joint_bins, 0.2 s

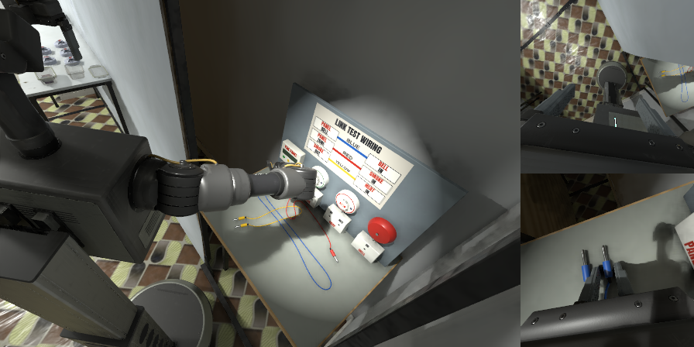R joints 57 55 -96 71 -25 5 66, 569 -435 880, 39 31 -87, 62 -78 0, 26. L joints 167 18 -119 104 -77 70 164, 356 168 1539, 0 0 -100, 0 -100 0, 110. Torso joints 921. Base. Camera -262 -444 1842, 69 3 -72, 13 -99 9

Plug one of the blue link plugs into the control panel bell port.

128 128 129 129 128 127 130 0 128 128 128 128 128 128 128 255 128 128 128 128
